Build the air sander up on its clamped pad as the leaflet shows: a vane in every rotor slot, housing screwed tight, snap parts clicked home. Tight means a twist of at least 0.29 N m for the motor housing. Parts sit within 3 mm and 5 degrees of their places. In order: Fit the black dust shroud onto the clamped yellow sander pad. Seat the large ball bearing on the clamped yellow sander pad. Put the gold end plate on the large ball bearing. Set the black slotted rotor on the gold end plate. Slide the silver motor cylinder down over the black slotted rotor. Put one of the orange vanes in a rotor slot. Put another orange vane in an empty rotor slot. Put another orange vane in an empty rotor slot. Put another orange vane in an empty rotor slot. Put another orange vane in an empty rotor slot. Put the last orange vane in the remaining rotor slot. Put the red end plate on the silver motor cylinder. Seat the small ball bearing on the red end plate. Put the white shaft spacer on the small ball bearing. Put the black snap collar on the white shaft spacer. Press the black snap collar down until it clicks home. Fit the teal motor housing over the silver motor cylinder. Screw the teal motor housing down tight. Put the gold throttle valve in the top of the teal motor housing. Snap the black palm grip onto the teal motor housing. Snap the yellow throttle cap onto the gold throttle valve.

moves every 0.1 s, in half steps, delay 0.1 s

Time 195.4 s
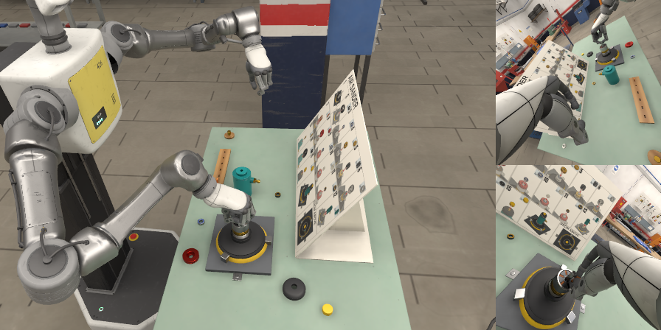C542 R487698417506600500598494484000t518543622i520558623m507549568r489546561e399656355 L502669537500600500458500591014t516471622i518428624m507453580r489457572e446657624

R496508501
R498506500
hold
hold
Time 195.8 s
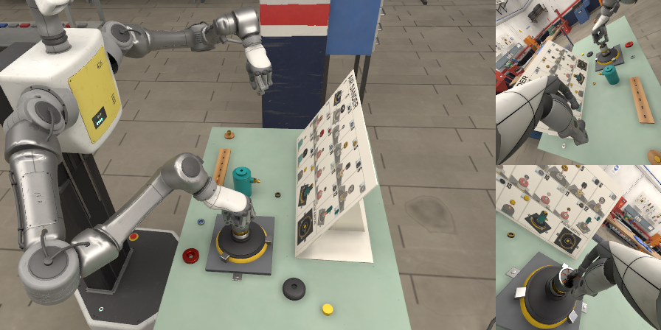C542 R487700417506600500598494484000t518543622i520558623m507549568r489546561e398657355 L502669537500600500458500591014t516471622i518428624m507453580r489457572e446657624

hold
Rt500504498i500496498
Rt500501500i500499500
Rt500499500i500501500
Rt500499500
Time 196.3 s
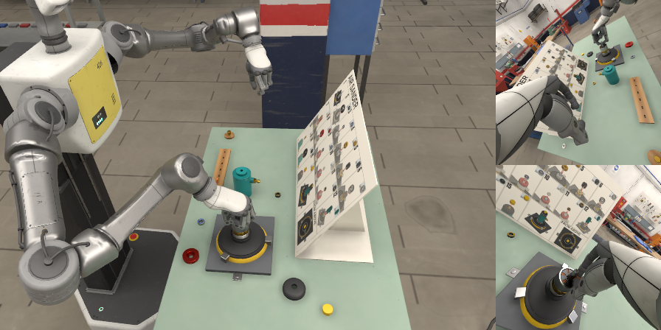C542 R487700417506600500598494484000t518543622i519559624m507549568r489546561e398657355 L502669537500600500458500591014t516471622i518428624m507453580r489457572e446657624

R498496500t500499500i500501500
R498492500t500499500i500501500
R498478500t499495500i500505500m500500501r500500501
R496462501i499505500m500499505r500498505
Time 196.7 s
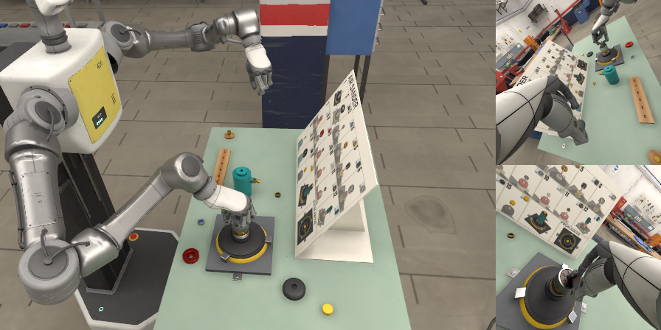C542 R487700417506600500598494484000t518541622i520560624m507549568r489546561e398657355 L502669537500600500458500591014t516471622i518428624m507453580r489457572e446657624

R495448503m500498508r500497507e514466497
R494442510t500499500i499501500m500498508r500498507e518464498
R489452532500498502500t500498500i500502500m500500502r500499505
R482466552m500500502r500500503
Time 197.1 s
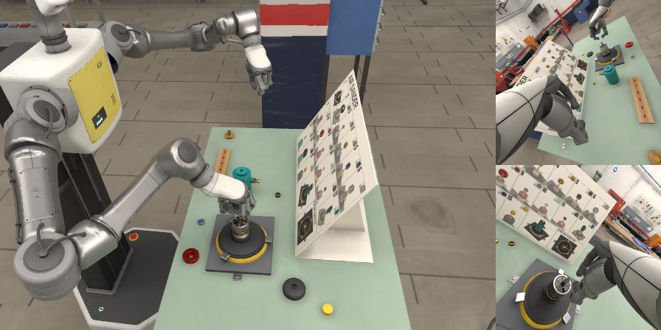C542 R486689419506600500598494484003t517537622i519565624m507546577r489543568e400651354 L502669537500600500458500591014t516471622i518428624m507453580r489457572e446657624

R474482577i500501500m500500502r500500502
R468496593499498502500t500499500
R466508601m500500502
R466514601501498504500m500501502e576538565
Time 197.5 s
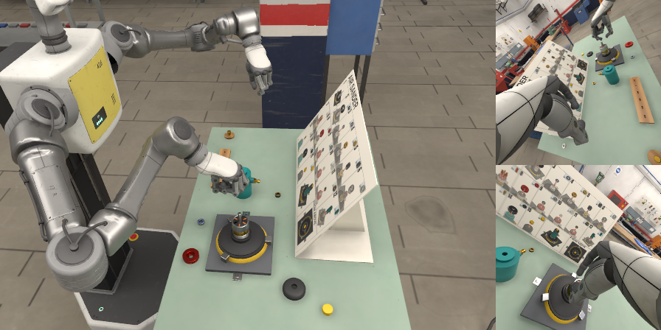C542 R480686436505600500599495485005t517535622i519567624m507546578r489543571e411654360 L502669537500600500458500591014t516471622i518428624m507453580r489457572e446657624

R466520601501496504500e571540571
R465524599499496504500e566554580
R465530598e559558588
R466534595501498504500e551550586
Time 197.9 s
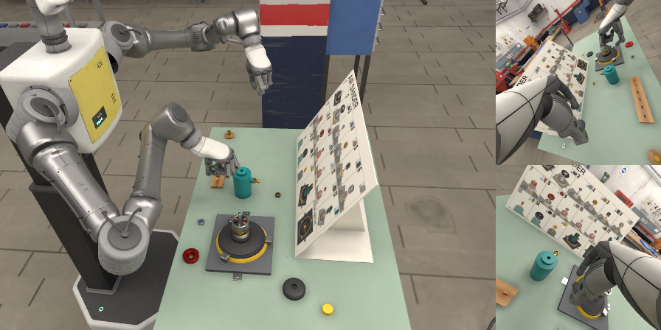C542 R474690455503600500599497487006t517535622i519567624m507547580r489543571e427664375 L502669537500600500458500591014t516471622i518428624m507453580r489457572e446657624

R470544592501496504500e539548583
R470552584e528548578
R475558564500498502500e510542557
R483560546e497536536
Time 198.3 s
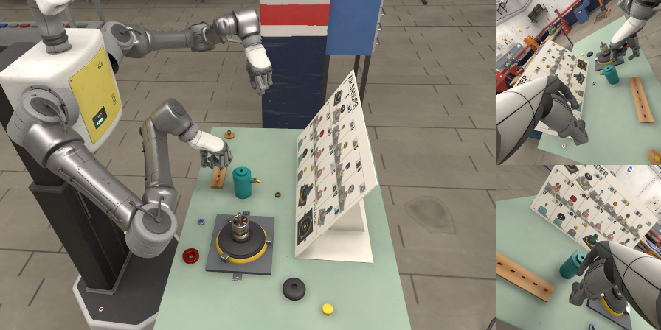C542 R467701477501600500599499489006t517535622i519567624m507547580r489543571e436675394 L502669537500600500458500591014t516471622i518428624m507453580r489457572e446657624

R489550523
R494536508
R498518499
R498504499
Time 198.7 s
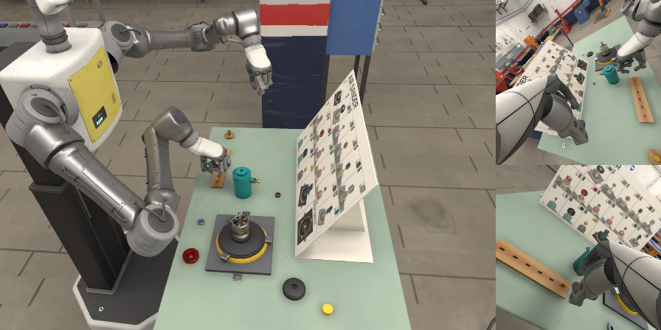C542 R466711482500600500599500489006t517535622i519567624m507547580r489543571e434682399 L502669537500600500458500591014t516471622i518428624m507453580r489457572e446657624

hold
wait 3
R497498497
hold
R497498497
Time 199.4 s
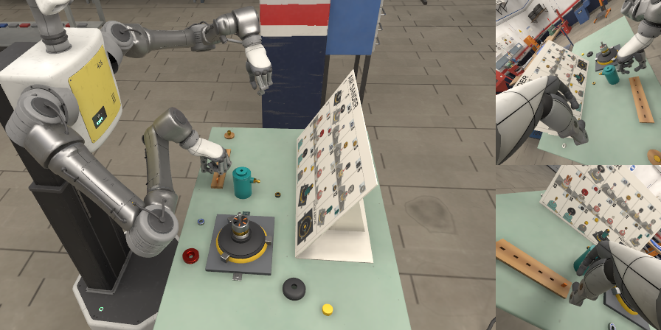C542 R466711482500600500599500489006t517535622i519567624m507547580r489543571e434682399 L502669537500600500458500591014t516471622i518428624m507453580r489457572e446657624

hold
hold
R499518502
R498534507
R498540507
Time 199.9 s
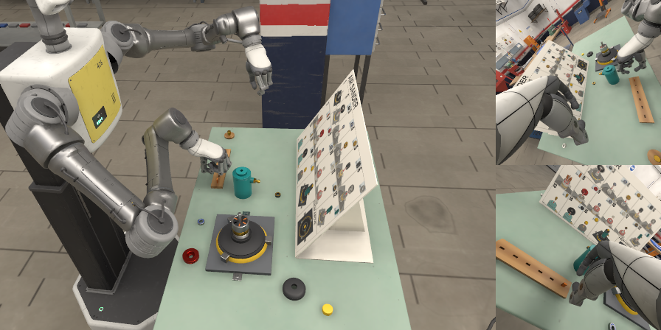C542 R466711482501600500599500489006t517535622i519567624m507547580r489543571e433682399 L502669537500600500458500591014t516471622i518428624m507453580r489457572e446657624

R497538505500498500500
R499534502e495506497
R498526500
R498514499
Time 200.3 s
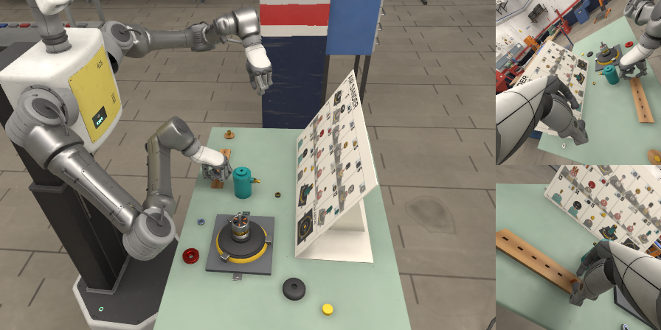C542 R466720483500600500600500490006t517535622i519567624m507547580r489543571e431686399 L502669537500600500458500591014t516471622i518428624m507453580r489457572e446657624

hold
hold
Rt500502500i500498500
Rt501505500i500494500
Rt501505500
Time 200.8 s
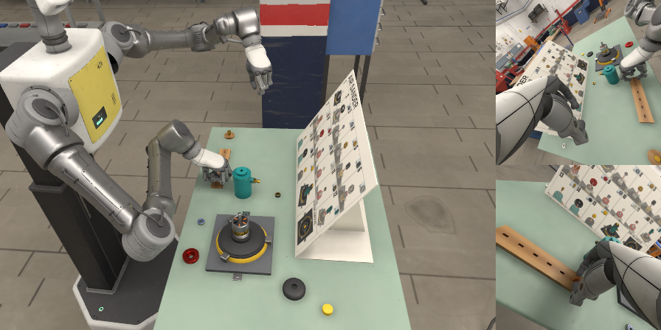C542 R466723484500600500600500490006t517535622i519566624m507547580r489543571e431686399 L502669537500600500458500591014t516471622i518428624m507453580r489457572e446657624

Rt501505500i501494500
Rt501505500i501494500
Rt501505500i501494499
Rt500501500i500498499
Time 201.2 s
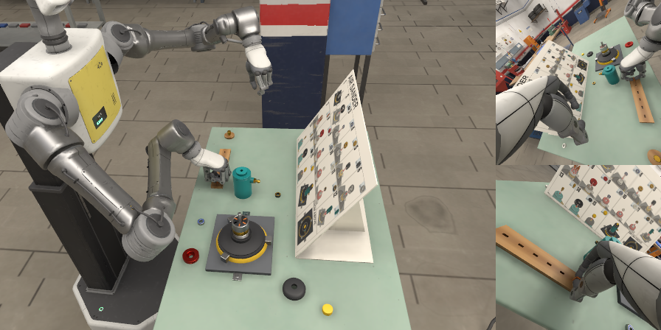C542 R466723484500600500600500490000t518541623i519559625m507547580r489543571e431686399 L502669537500600500458500591014t516471622i518428624m507453580r489457572e446657624

Rt500503498i500496497m500500499r500500499
Rt501506497i501494496m500500496r500500497
Rt501508497i502492496
Rt500508497m500500497r500500497
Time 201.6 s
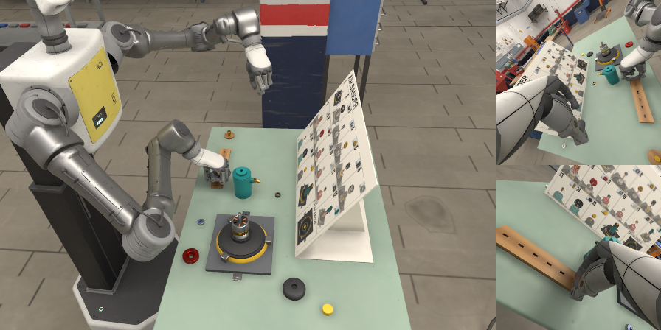C542 R466723484500600500600500490000t518542622i519558624m507547579r489543570e431686399 L502669537500600500458500591014t516471622i518428624m507453580r489457572e446657624

R498496499t500507497m500500497r500500497
R498490499t501507497m500500497r500500497
R498482500t500507497m500500497r500500497
R498472499t500507497m500500497r500501497
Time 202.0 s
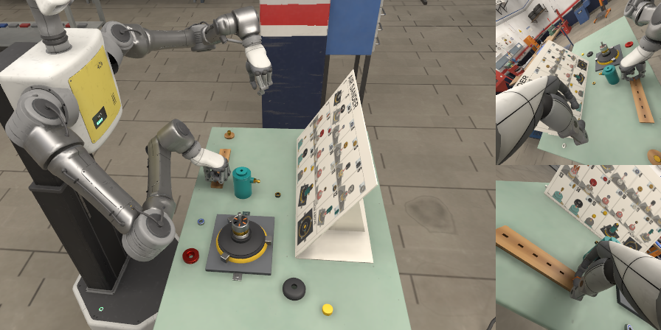C542 R466722483500600500599500490000t518543622i520557624m507548574r489543566e431686399 L502669537500600500458500591014t516471622i518428624m507453580r489457572e446657624

R499462496
R501452489500490500500t500507497m500500497r500501497
R502444483500478500500e514452464
R504444474500468498500t501507498m500501497r500501498e507440445
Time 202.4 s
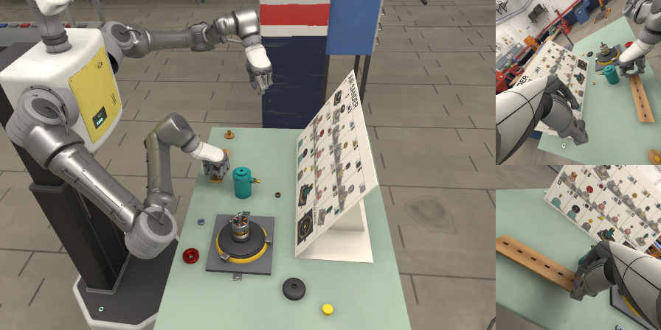C542 R466715483500600500600500493000t518543622i520557624m507548571r489544562e433683398 L502669537500600500458500591014t516471622i518428624m507453580r489457572e446657624

R506448467500464498500e496438433
R508454465500462500500e484440428
R507460463502464500500t501507497r500501500e476438428
R507468463502464500500
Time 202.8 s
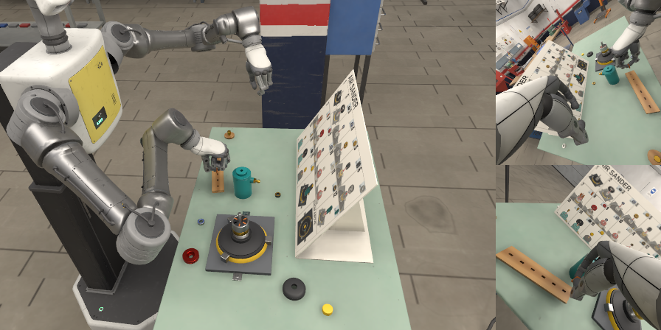C542 R467705478501600499599499515000t518543622i520557624m507549568r489545561e433670385 L502669537500600500458500591014t516471622i518428624m507453580r489457572e446657624

R507472463502462500500
R509474461502462500500
R509478461502462500500
R509480463503462497500
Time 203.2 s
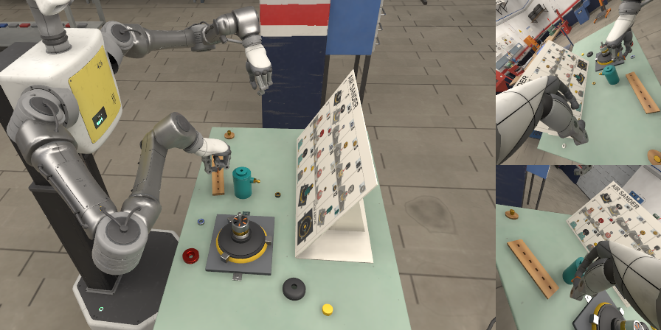C542 R470698469502600500589498545000t518543622i520557624m507549568r489546561e426658371 L502669537500600500458500591014t516471622i518428624m507453580r489457572e446657624

R509480463504464499500
R509482463502464500500
R509486463502462500500
R509486463502462500500
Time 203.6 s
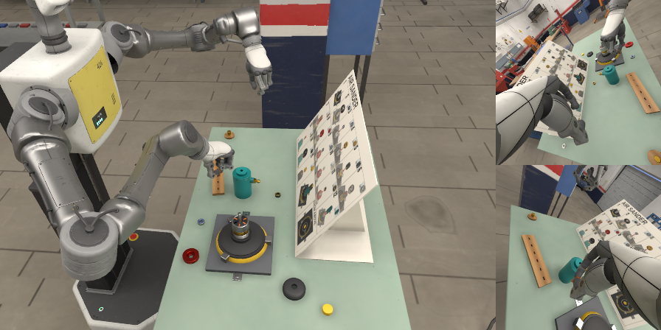C542 R472694461503600502573497568000t518543622i520557624m507549568r489546561e417645361 L502669537500600500458500591014t516471622i518428624m507453580r489457572e446657624

R509486463502462500500
R511486460502464501500
R511488460502464501500
R509488463502464500500
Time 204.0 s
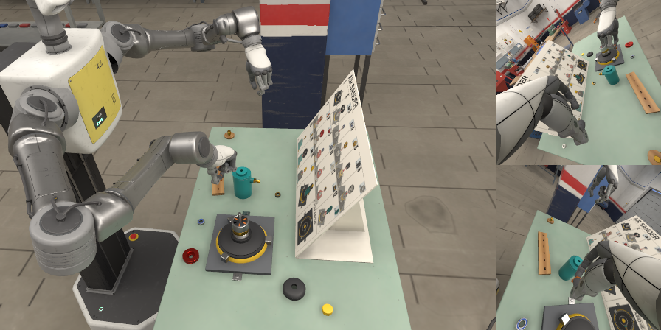C542 R474691453502600503551496586000t518543622i520557624m507549568r489546561e412632357 L502669537500600500458500591014t516471622i518428624m507453580r489457572e446657624

R509488463502462500500
R511486460500462502500
R511486460500462502500
R511488460500462502500
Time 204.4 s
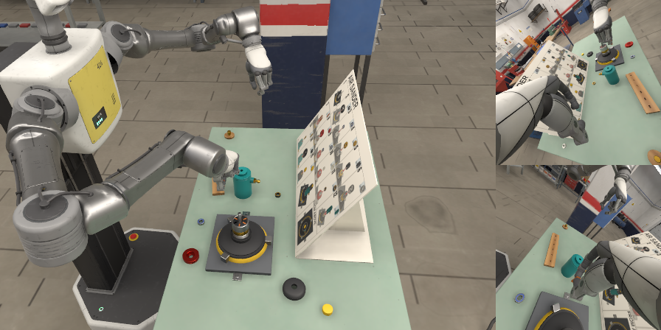C542 R477689445502600505525494597000t518543622i520557624m507549568r489546561e411625356 L502669537500600500458500591014t516471622i518428624m507453580r489457572e446657624

R510490458500462502500
R512490456500462502500
R513490451500462502500
R512492450500462502500
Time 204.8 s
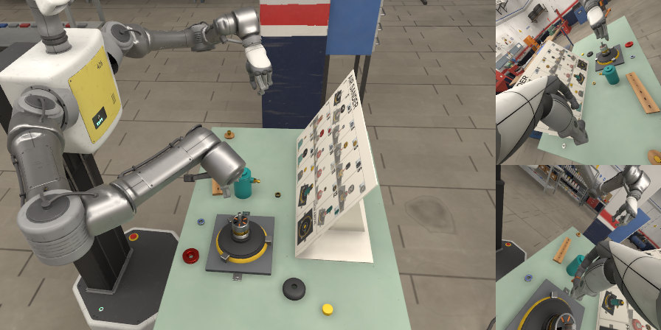C542 R479686436500600507497493600000t518543622i520557624m507549568r489546561e413626357 L502669537500600500458500591014t516471622i518428624m507453580r489457572e446657624

R513496447499464502500e531506517
R513500447499470502500
R511508454499476502500
R506522466498484500500
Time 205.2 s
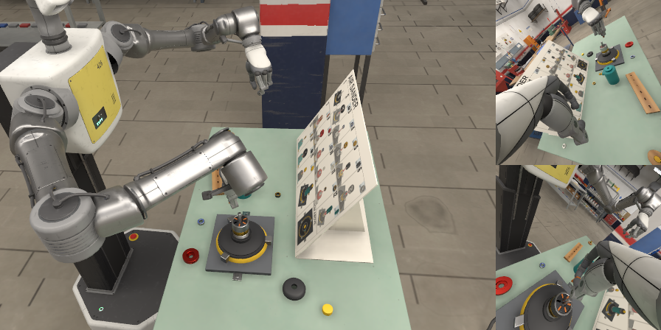C542 R483685425498600508472491596000t518543622i520557624m507549568r489546561e417627359 L502669537500600500458500591014t516471622i518428624m507453580r489457572e446657624

R503534481
R500536492
R499530496
R498518499498500500500
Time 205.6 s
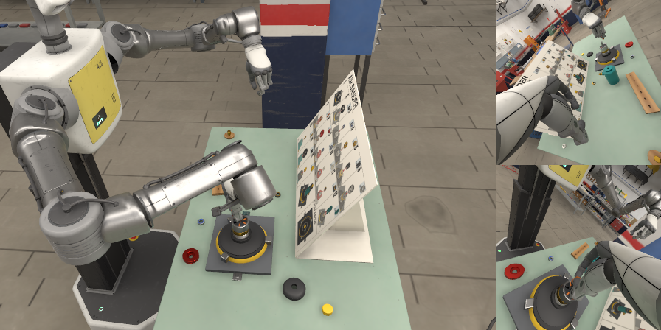C542 R484691420497600508465491593000t518543622i520557624m507549568r489546561e419631360 L502669537500600500458500591014t516471622i518428624m507453580r489457572e446657624

hold
hold
hold
hold
hold
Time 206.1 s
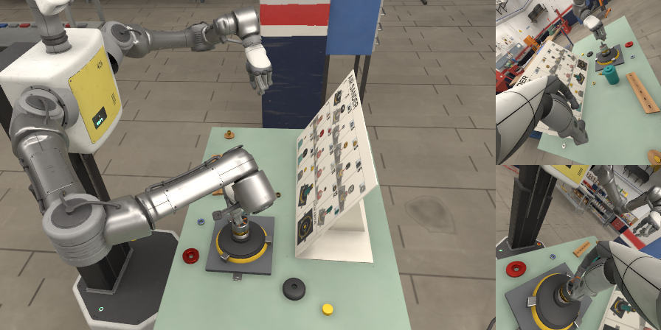C542 R484694420497600507465492593000t518543622i520557624m507549568r489546561e419632360 L502669537500600500458500591014t516471622i518428624m507453580r489457572e446657624

R497498503
hold
R499498502
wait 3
R498498500502502500500
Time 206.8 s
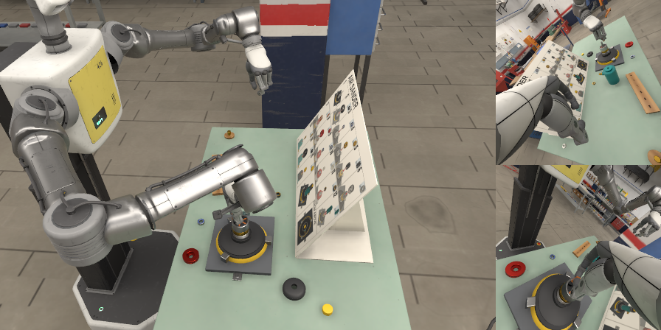C542 R484694420497600507465492593000t518543622i520557624m507549568r489546561e419632361 L502669537500600500458500591014t516471622i518428624m507453580r489457572e446657624

R498500500
R498500500504504499500
R498500500504504501500
R498500500504504501500
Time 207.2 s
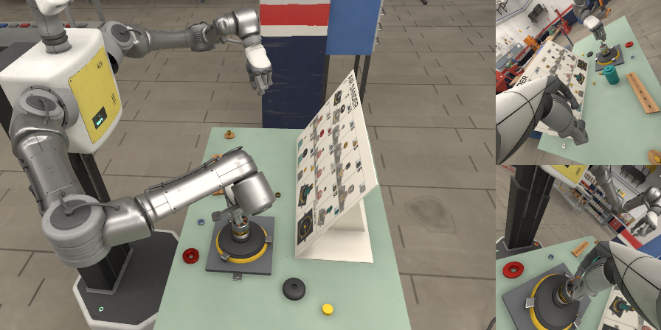C542 R484694420497600510467490594000t518543622i520557624m507549568r489546561e418633360 L502669537500600500458500591014t516471622i518428624m507453580r489457572e446657624

R500502500504504499500
R500504500
R498508500
R496510501
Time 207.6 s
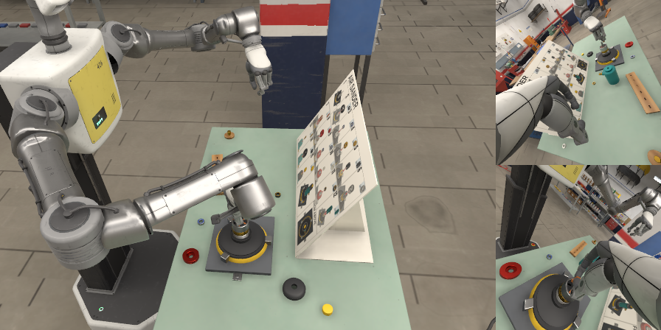C542 R485695420498599512469488594000t518543622i520557624m507549568r489546561e418634360 L502669537500600500458500591014t516471622i518428624m507453580r489457572e446657624

R498510500
R498510500
R498510500
R498510500e507500504
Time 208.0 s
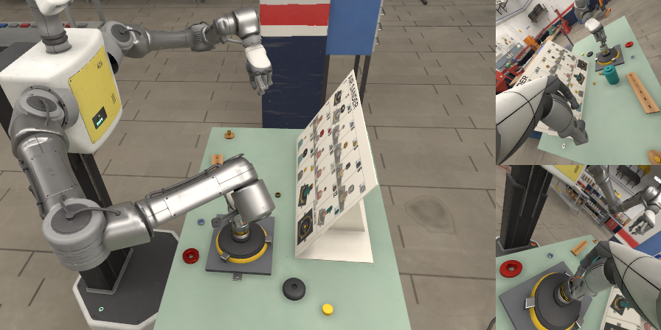C542 R485697420498599512469488594000t518543622i520557624m507549568r489546561e418635360 L502669537500600500458500591014t516471622i518428624m507453580r489457572e446657624

R496510501
R498508500
R498508500
Rt502507498
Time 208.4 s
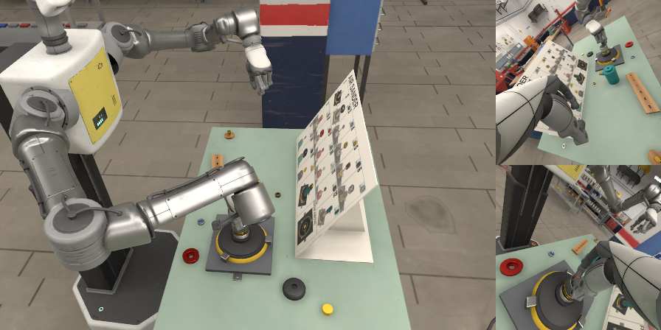C542 R485700420498599512469488594000t518543622i520557624m507549568r489546561e418635360 L502669537500600500458500591014t516471622i518428624m507453580r489457572e447657624

Rt502507498
Rt503507497
Rt503507497
Rt503507498i500494497
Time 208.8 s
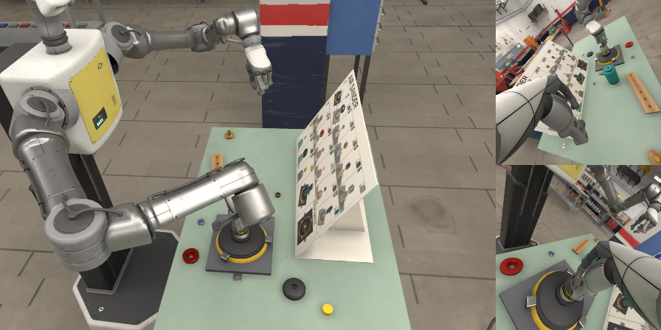C542 R485700420498599512469488594000t518543622i520557624m507549568r489546561e418636360 L502669537500600500458500591014t516471622i518428624m507453580r489457572e446657624

Rt501502502i499500501m500498505
Rt497485511i498522512m499499527r500500502
Rt493463514i501539514m498520555r500498505
Rt492456510i506544509m498552559r500497507
